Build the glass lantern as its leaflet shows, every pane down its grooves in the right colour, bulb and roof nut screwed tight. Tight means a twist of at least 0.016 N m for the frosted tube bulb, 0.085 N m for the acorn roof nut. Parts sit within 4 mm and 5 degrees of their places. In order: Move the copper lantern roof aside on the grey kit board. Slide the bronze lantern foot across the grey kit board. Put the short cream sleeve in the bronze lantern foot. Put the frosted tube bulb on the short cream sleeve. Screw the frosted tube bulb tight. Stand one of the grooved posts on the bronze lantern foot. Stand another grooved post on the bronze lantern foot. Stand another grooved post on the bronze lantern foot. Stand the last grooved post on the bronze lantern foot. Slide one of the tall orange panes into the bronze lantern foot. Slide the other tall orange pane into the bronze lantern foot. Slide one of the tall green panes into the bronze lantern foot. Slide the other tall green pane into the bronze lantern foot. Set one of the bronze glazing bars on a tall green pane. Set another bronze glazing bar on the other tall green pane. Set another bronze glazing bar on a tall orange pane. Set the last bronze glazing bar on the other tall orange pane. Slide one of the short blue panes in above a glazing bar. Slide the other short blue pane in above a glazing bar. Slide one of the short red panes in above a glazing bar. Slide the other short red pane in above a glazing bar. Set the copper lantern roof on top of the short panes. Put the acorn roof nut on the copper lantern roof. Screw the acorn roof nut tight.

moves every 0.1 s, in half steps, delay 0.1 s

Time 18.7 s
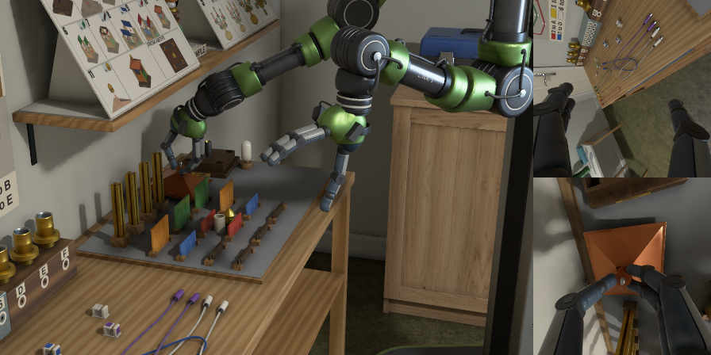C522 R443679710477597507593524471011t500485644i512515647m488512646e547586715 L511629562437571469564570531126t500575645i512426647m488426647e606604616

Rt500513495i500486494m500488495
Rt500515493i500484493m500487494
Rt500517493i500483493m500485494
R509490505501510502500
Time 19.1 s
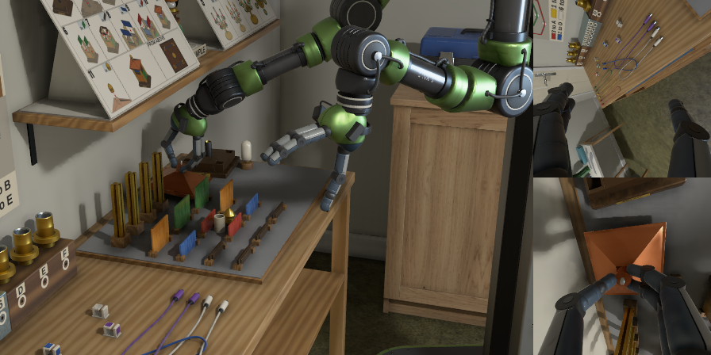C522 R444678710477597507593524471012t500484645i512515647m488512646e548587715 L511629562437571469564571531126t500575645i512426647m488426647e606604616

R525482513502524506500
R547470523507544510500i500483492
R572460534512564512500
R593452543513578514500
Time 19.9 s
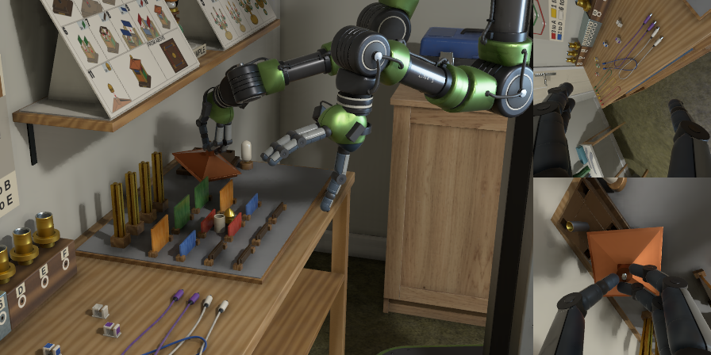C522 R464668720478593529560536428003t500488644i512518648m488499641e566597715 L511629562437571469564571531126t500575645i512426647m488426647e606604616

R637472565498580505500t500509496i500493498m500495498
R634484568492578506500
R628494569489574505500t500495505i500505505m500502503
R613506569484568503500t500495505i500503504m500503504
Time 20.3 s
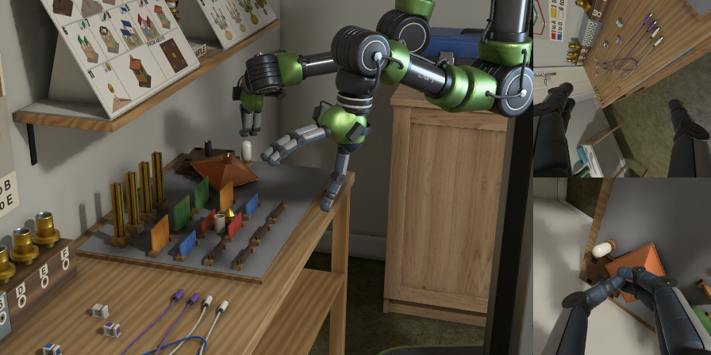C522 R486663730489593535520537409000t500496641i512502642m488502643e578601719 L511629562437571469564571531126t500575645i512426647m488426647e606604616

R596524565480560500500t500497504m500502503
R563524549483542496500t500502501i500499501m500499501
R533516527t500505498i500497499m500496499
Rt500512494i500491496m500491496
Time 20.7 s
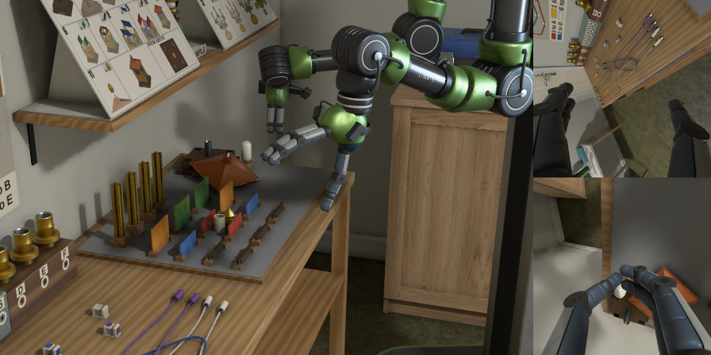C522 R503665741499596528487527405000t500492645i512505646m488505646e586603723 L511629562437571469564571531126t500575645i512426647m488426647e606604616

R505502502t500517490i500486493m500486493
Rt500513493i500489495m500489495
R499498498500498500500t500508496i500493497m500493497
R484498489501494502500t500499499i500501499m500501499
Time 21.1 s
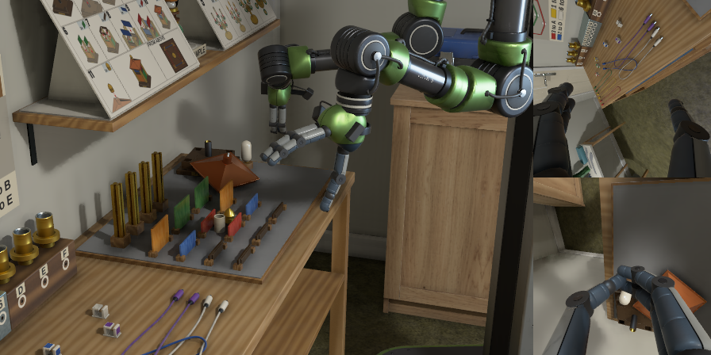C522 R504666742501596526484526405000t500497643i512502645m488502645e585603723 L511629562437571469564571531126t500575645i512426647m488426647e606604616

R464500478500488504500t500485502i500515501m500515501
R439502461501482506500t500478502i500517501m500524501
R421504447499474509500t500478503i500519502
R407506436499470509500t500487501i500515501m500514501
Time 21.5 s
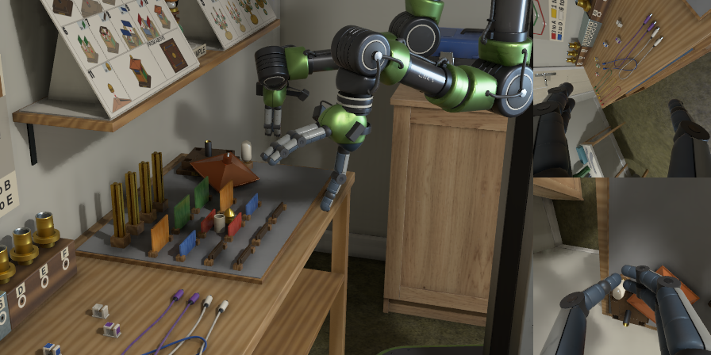C522 R499666739498596527489526404009t500486644i512511646m488512646e582602722 L511629562437571469564571531126t500575645i512426647m488426647e606604616

R400508430500468511500
R403510433498468510500i500505500
R415514443498472510500
R435520461499478507500
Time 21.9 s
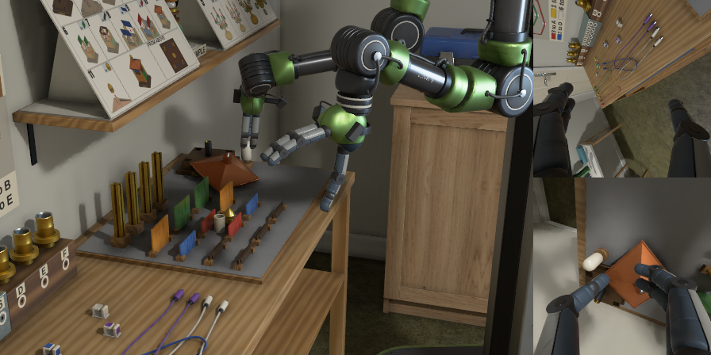C522 R482668727488596526505526404035t500473645i512525647m488526647e571599718 L511629562437571469564571531126t500575645i512426647m488426647e606604616

R456522478498486505500
hold
R492506497
hold
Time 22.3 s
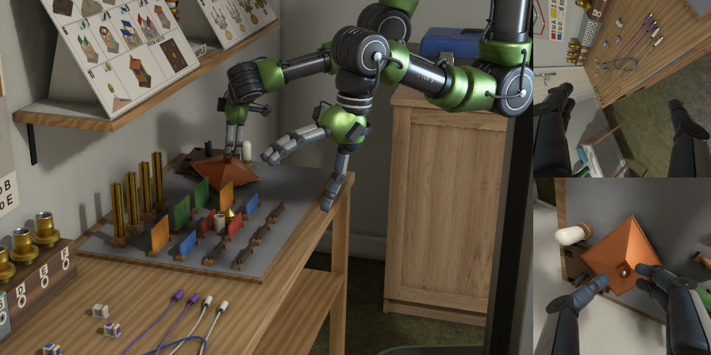C522 R473671722483596523514526404036t500473645i512526647m488526647e564596715 L511629562437571469564571531126t500575645i512426647m488426647e606604616

hold
hold
hold
R500514504501500502500
R497530508
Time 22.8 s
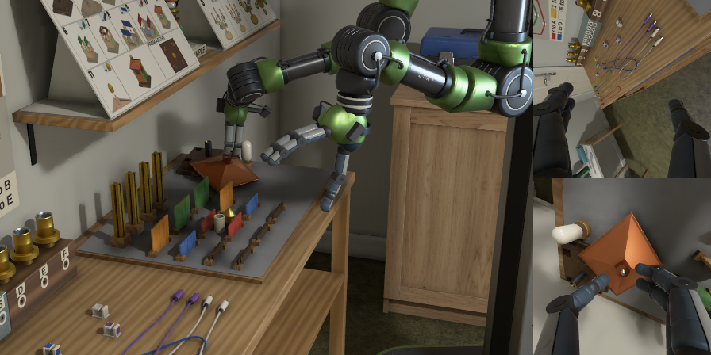C522 R473672722483596523514525404036t500473645i512526647m488526647e564596715 L511629562437571469564571531126t500575645i512426647m488426647e606604616

R494538511
R494536511
R497524508
hold
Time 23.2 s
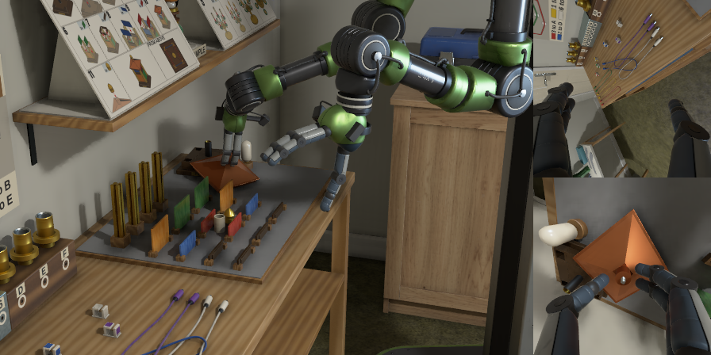C522 R472678723482596523514526404036t500473645i512526647m488526647e561594715 L511629562437571469564571531126t500575645i512426647m488426647e606604616

hold
Rt500504500i500496500m500495500
Rt500505500i500495500
Rt500505500i500495500m500495500
Rt500505500i500495500m500494500
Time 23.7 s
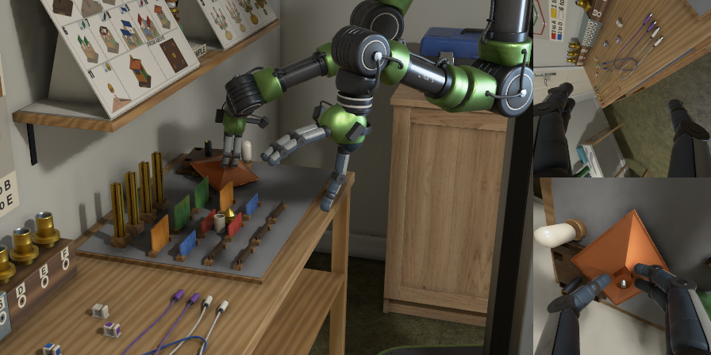C522 R472679724482596523514526404030t500476645i512524647m488523647e560594715 L511629562437571469564571531126t500575645i512426647m488426647e606604616

Rt500505500i500495500m500495500
Rt500505500i500495500m500494500
Rt500505500i500495500m500494500
Rt500505500i500495500m500494500
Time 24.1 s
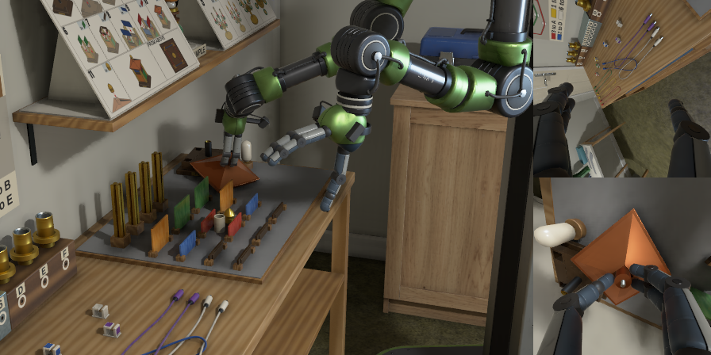C522 R471679724482596523514526404020t500481645i512518647m488519647e560594714 L511629562437571469564571531126t500575645i512426647m488426647e606604616

Rt500499500i500495500m500493499
Rt500499500i500499500m500492499
Rm500492499
Rm500494499
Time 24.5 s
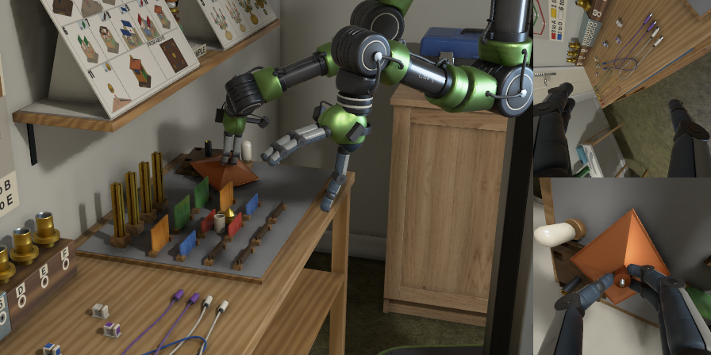C522 R471678723482596523514526404016t500481646i512515647m488513647e560594715 L511629562437571469564571531126t500575645i512426647m488426647e606604616

Rt500506498i500496499m500497499
Rt500513495i500490496m500492496
Rt500520491i500485494m500487494
Rt500520491i500485494m500485493
hold
Rm500487495
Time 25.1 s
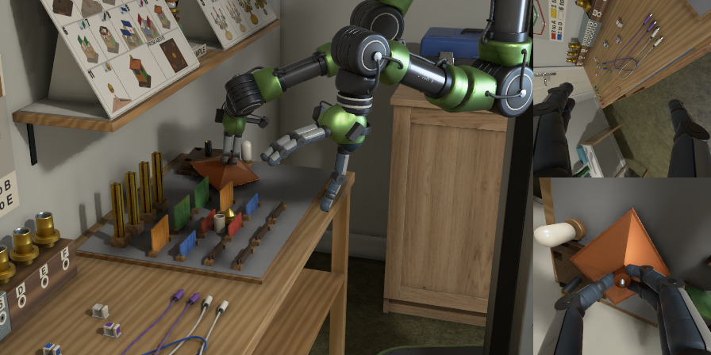C522 R471679724482596523514526404011t500483645i512513646m488511646e560594715 L511629562437571469564571531126t500575645i512426647m488426647e606604616

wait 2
R503492501
R504484498
R505478496501500502500t500516493i500487495m500489496
R505476496t500513495i500489496m500491497
hold
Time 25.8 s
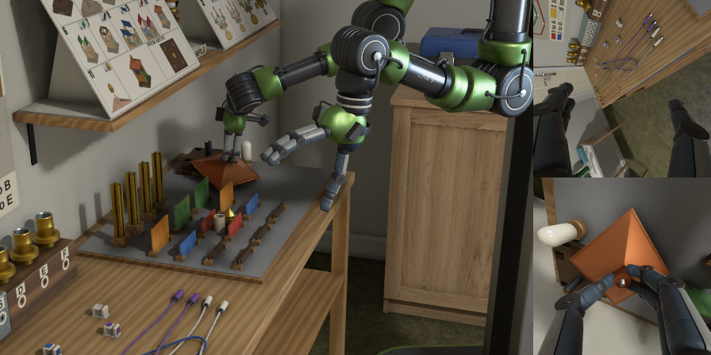C522 R472677723482596523514526404011t500484645i512513646m488511646e561595715 L511629562437571469564571531126t500575645i512426647m488426647e606604616

R502488499i500488495m500490496
Rt500515494i500487494m500488495
Rt500517493i500485494m500487495
Rt500518492i500485493m500486494
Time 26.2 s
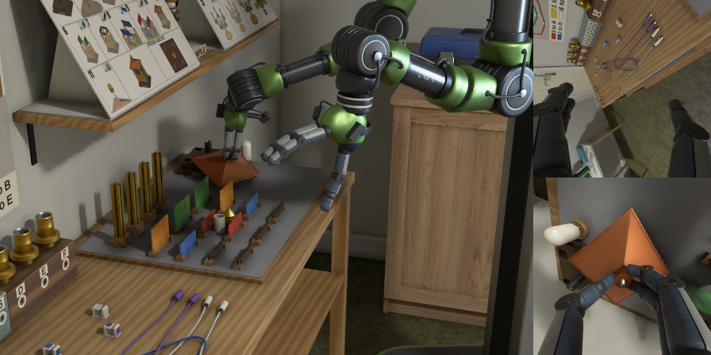C522 R472675723482595523513526404011t500483645i512513646m488511646e563595715 L511629562437571469564571531126t500575645i512426647m488426647e606604616

hold
R508488499503500501500
R520472496507500506500
R535458496510504509500
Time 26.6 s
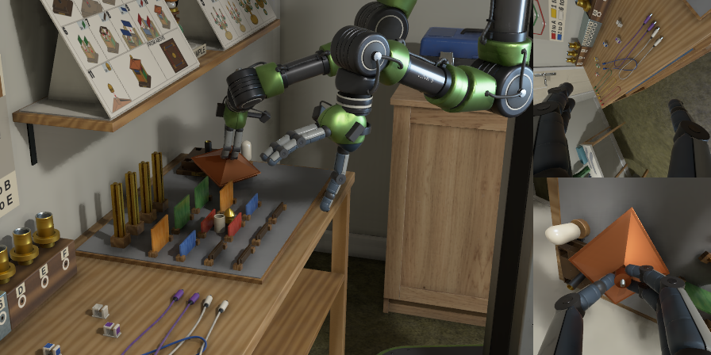C522 R472674723481595524513527405011t500484645i512513646m488511646e563595715 L511629562437571469564571531126t500575645i512426647m488426647e606604616

R551450502510514509500
R565452513505526507500
R573462527496538506500
R579474536490546507500
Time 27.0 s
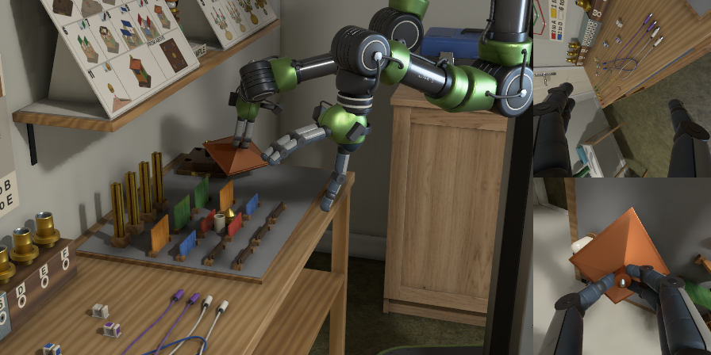C522 R481666724479593530503531405011t500484645i512513646m488511646e572599716 L511629562437571469564571531126t500575645i512426647m488426647e606604616

R579482542485550506500
R578488545483552507500
R576492545483552505500
R571500548481552506500
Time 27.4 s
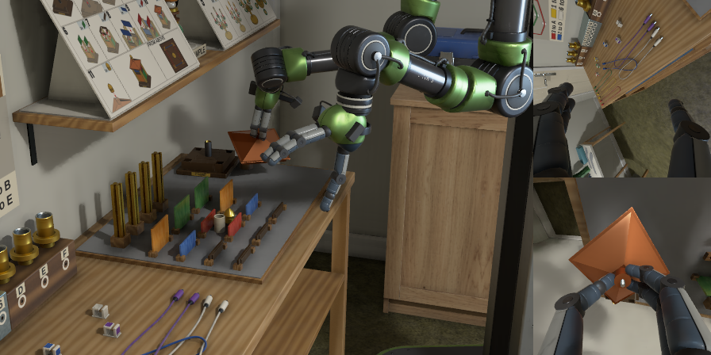C522 R494664730483595527475523406011t500484645i512513646m488511646e580602720 L511629562437571469564571531126t500575645i512426647m488426647e606604616

R565508550479550502500
R558520553476550500500
R549530557472546497500
R541542559469544494500
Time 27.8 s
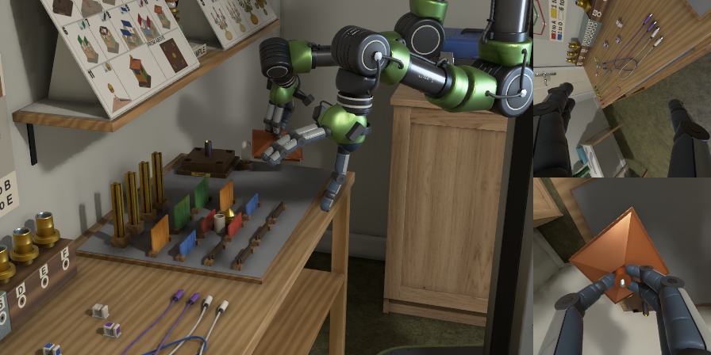C522 R504666739489598519448510415011t500484645i512513646m488511646e586603723 L511629562437571469564571531126t500575645i512426647m488426647e606604616

R532552558468542492500
R524554551473536492500
R518550538480528493500
R512536523488518497500
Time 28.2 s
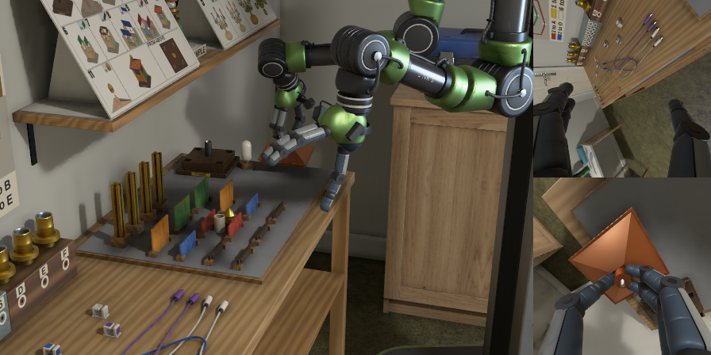C522 R510675748495600503430499429011t500484645i512513646m488511646e585603726 L511629562437571469564571531126t500575645i512426647m488426647e606604616

R507520510
R503506503497504499500
hold
R503496501500500500500
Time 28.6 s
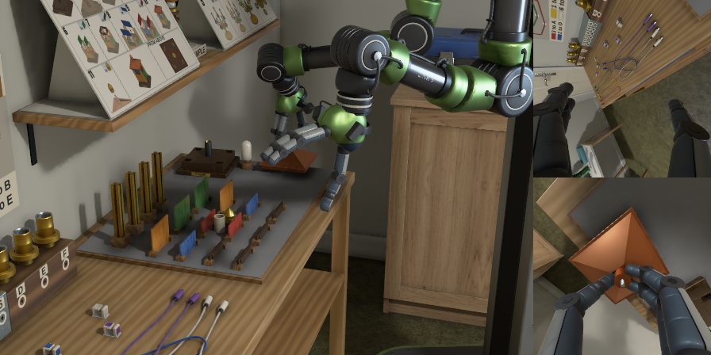C522 R511679749497600499425497433011t500484645i512513646m488511646e583602728 L511629562437571469564571531126t500575645i512426647m488426647e606604616

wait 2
R502502499
R502506499
R502510499
R502510499
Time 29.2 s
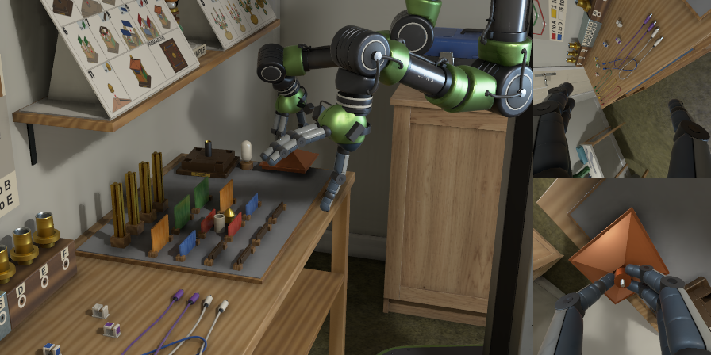C522 R511679749497600499426497433011t500484645i512513646m488511646e583602728 L511629562437571469564571531126t500575645i512426647m488426647e606604616

R502512499
R502510499
R502506499
hold
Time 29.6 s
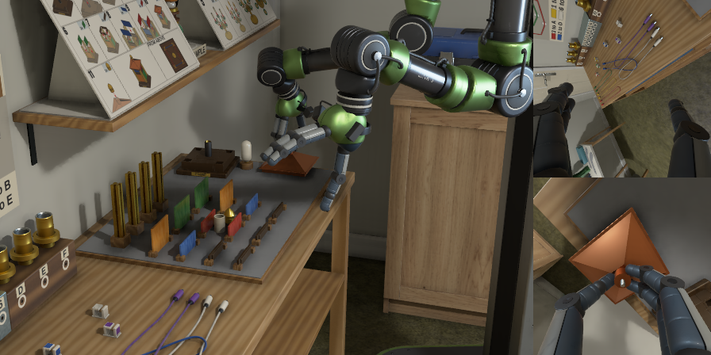C522 R511682749497600499426497433011t500484645i512513646m488511646e582602728 L511629562437571469564571531126t500575645i512426647m488426647e606604616

hold
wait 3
R503500501t500509497i500492497m500493497
R503502501t500501500i500499500m500499500
Rt500498500i500501500m500502500
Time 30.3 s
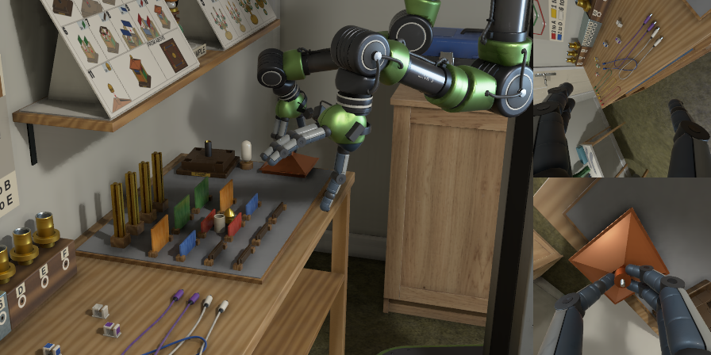C522 R511682749497600499426497433012t500483645i512513646m488511646e582602728 L511629562437571469564571531126t500575645i512426647m488426647e606604616

Rt500497500i500503500m500503500
Rt500497500i500504500m500504500
Rt500492500i500510500m500512500
Rt500492500i500511500m500515500
Rt500494500i500508500m500511500
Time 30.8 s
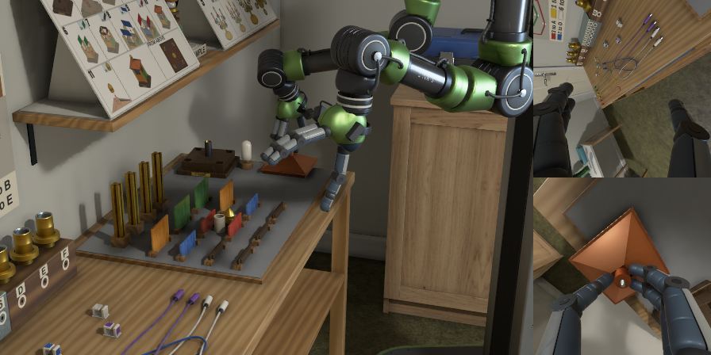C522 R511682749497600499426497433025t500477645i512520647m488518647e582602728 L511629562437571469564571531126t500575645i512426647m488426647e606604616

Rm500505500
hold
R502484499
R502464499t500501500i500499500m500499500
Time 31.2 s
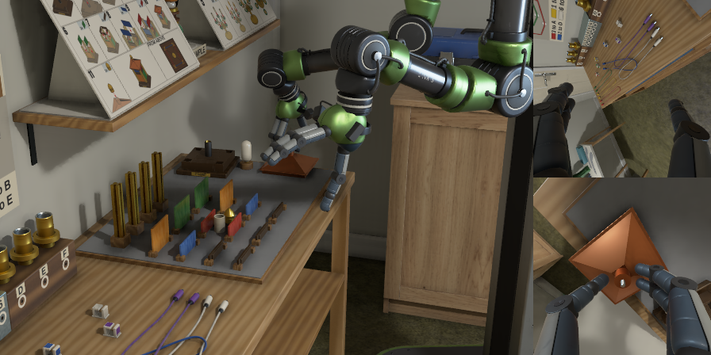C522 R511682749497600499426497433036t500473645i512526647m488526647e582602728 L511629562437571469564571531126t500575645i512426647m488426647e606604616

R498450501495506504500t500503500i500498500m500498500
R491446504488516512500t500501500i500499500m500499500
R479456507478534520500
R465470509471554528500
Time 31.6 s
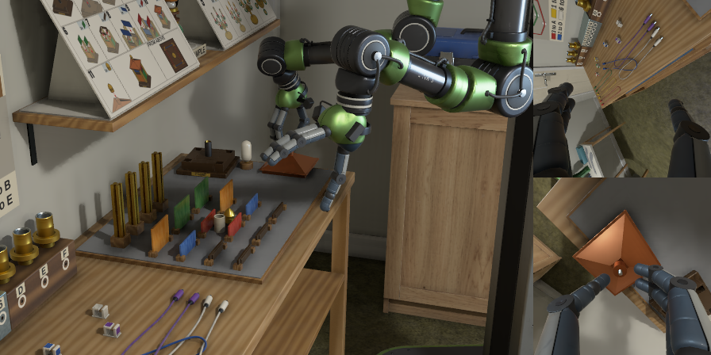C522 R510675749493600496422492438033t500475645i512524647m488525647e584602728 L511629562437571469564571531126t500575645i512426647m488426647e606604616

R457482507469570529500
R451490504470580526500
R450494500471586519500
R449496498472588512500
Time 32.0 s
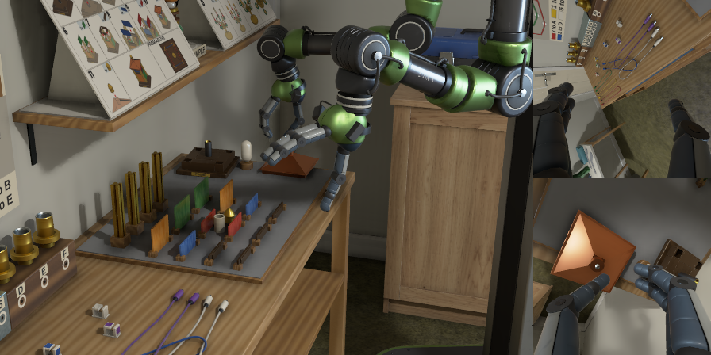C522 R502672750473595486408470476033t500474645i512524647m488525647e584602730 L511629562437571469564571531126t500575645i512426647m488426647e606604616

R451496497474588509500
R449496498475588507500
R450496495474588505500
R448496496472590506500
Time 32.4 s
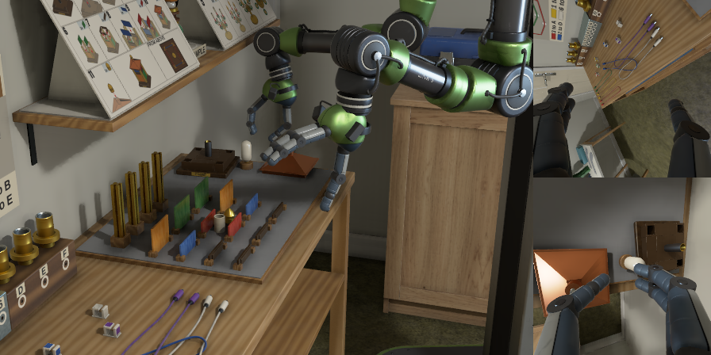C522 R493671750461592489411465529033t500474645i512524647m488525647e580601733 L511629562437571469564571531126t500575645i512426647m488426647e606604616

R446494497471590508500
R446494495472588510500
R444494496470588511500
R440494498469588513500
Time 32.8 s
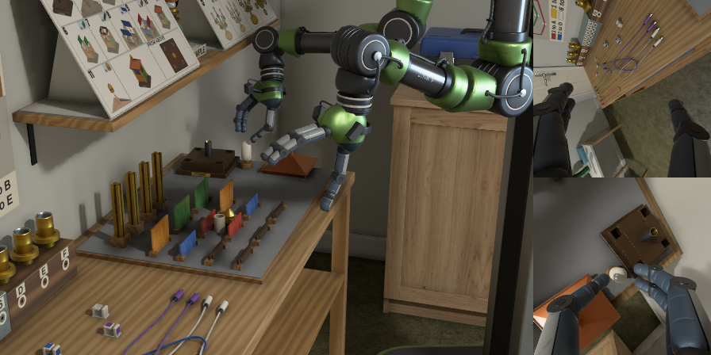C522 R483671749454588497440471574033t500474645i512524647m488525647e578601734 L511629562437571469564571531126t500575645i512426647m488426647e606604616

R438496498468588516500
R436498497469586518500
R431502497469584520500
R428508499469582520500
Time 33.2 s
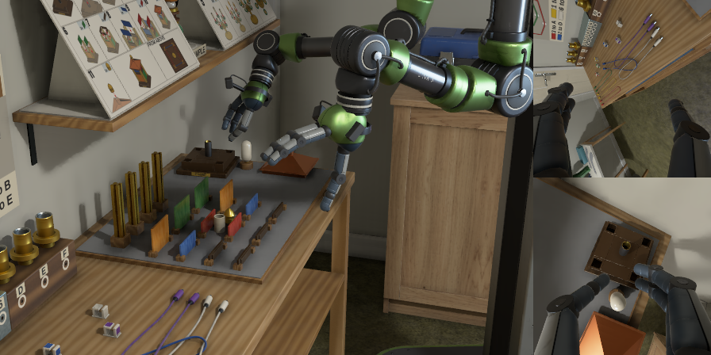C522 R471670749447585507487484598033t500474645i512524647m488525647e578601734 L511629562437571469564571531126t500575645i512426647m488426647e606604616

R435516500475570517500
R449524502481554512500
R468520503489532509500
R486512502
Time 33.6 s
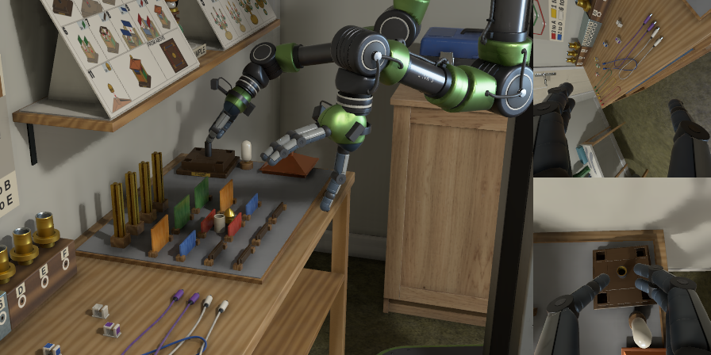C522 R461673749445582516526498596033t500474645i512524647m488525647e575600733 L511629562437571469564571531126t500575645i512426647m488426647e606604616

hold
R500500500
hold
hold
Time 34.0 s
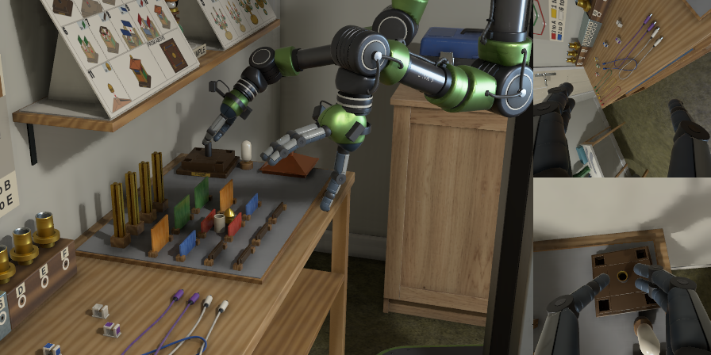C522 R459674750444581517530500595033t500474645i512524647m488525647e574600733 L511629562437571469564571531126t500575645i512426647m488426647e606604616

R496514502497500488500
R492530501492500477500
R490540502491500469500
R493540503491500469500
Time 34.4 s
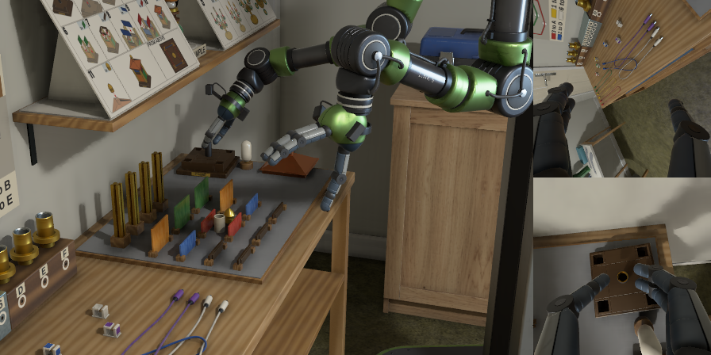C522 R459677750450585515530500595033t500474645i512524647m488525647e570598735 L511629562437571469564571531126t500575645i512426647m488426647e606604616

R496526502492500477500
hold
hold
Rt500504500i500496500m500496500
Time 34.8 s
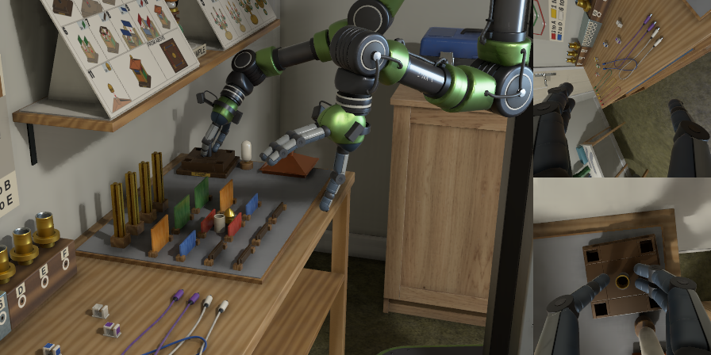C522 R458682750461591512530500595033t500474645i512524647m488525647e560594738 L511629562437571469564571531126t500575645i512426647m488426647e606604616

Ri500495500m500495500
Rt500504500i500495500
Rt500504500i500495500m500495500
Rt500504500i500495500m500495500
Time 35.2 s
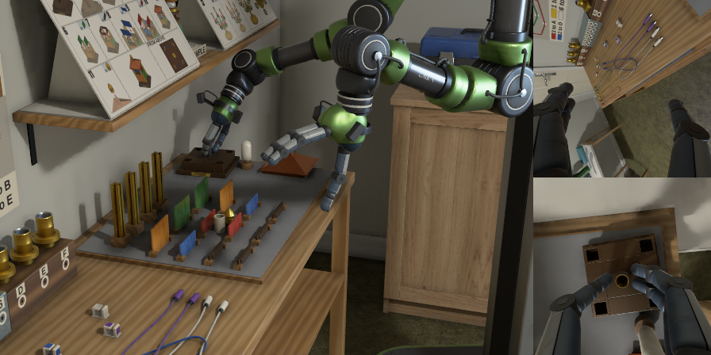C522 R458682750461591512530500595025t500478645i512520647m488521646e560594738 L511629562437571469564571531126t500575645i512426647m488426647e606604616

Rt500504500i500495500m500495500
Rt500504500i500495500m500495500
Rt500504500i500495500m500495500
Rt500504500i500495500m500495500
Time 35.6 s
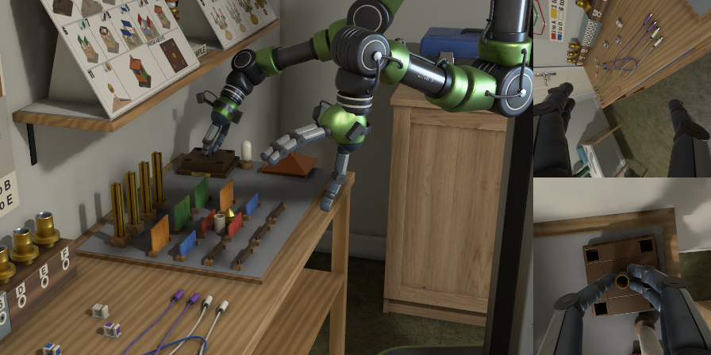C522 R458682750461591512530500595015t500483645i512515647m488515647e560594738 L511629562437571469564571531126t500575645i512426647m488426647e606604616

Rt500504500i500495500m500495500
Rt500499500i500495500m500499500
Rt500505498i500496498m500496498
Rt500514494i500490495m500489495
Rt500523488i500484491m500482491
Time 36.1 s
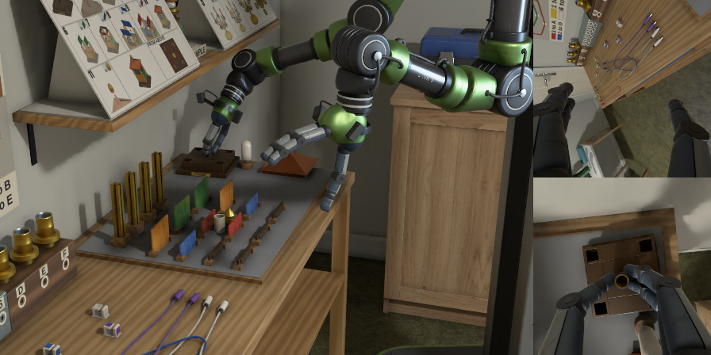C522 R458682750461591512530500595010t500485645i512511647m488513647e560594738 L511629562437571469564571531126t500575645i512426647m488426647e606604616

Rt500518491i500487494m500486494
Rt500516493i500488495m500487495
hold
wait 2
R498498481500502500500
